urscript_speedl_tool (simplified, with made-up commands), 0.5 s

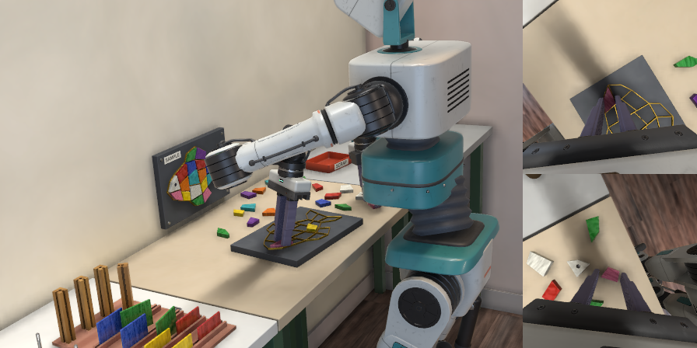R 269 730 1991, 9 99 4, 40 0 -92, 51. L -1 712 1703, -19 98 -10, -49 -1 87, 26. Base. Camera 751, -2 30 95, 100 8 0

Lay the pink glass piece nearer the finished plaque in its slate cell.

right: speedl(in_tool([-0.001, 0.000, 0.001, 0.00, 0.00, 0.00]), a=5)
right: rq_move(186)
left: speedl(in_tool([0.000, 0.000, 0.000, 0.00, 0.00, 0.00]), a=5)
left: rq_move(142)
set_base([0.000, 0.000, 0.000])
